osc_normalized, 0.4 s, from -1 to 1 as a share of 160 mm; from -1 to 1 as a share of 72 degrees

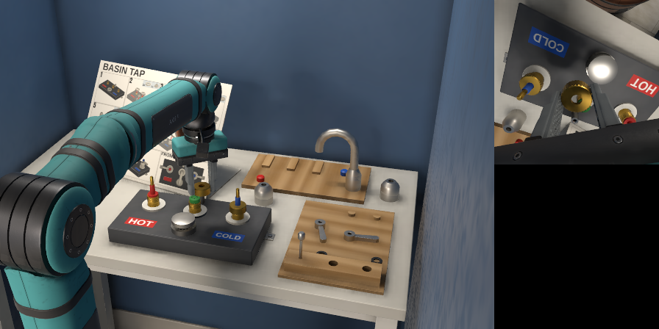R 556 2 139, 0 0 -100, -64 77 0, 37. Camera -546 -460 837, 84 27 -47, 31 -95 0

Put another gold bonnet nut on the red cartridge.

[0.168, 0.508, 0.072, -0.001, -0.004, 0.178, 0.51]
